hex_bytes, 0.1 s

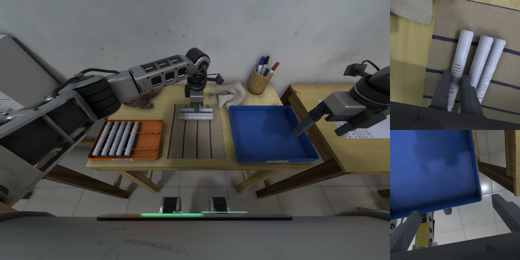R 347 303 199, 0 100 0, 100 0 0, 110. L 7 422 395, 0 100 0, -1 0 -100, 16. Base. Head 0 56. Camera 441, 0 83 56, 100 0 0

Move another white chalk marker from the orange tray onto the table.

800800800800800800000800819800800800800E43800800800800800
